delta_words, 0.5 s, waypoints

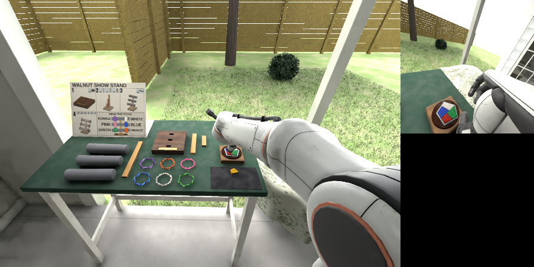R 177 505 624, -3 93 37, 84 -18 51, 29, tips 23 31 155, 23 101 156, 9 62 105, -14 58 93, -31 55 85. Base. Camera 618, 0 58 81, 100 0 0

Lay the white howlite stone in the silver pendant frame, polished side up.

R right 3 down 1 near 21 tipaway 10 cw 1 tipright 2t500500500i500500500m500500499r500499501l500500500 B500500500
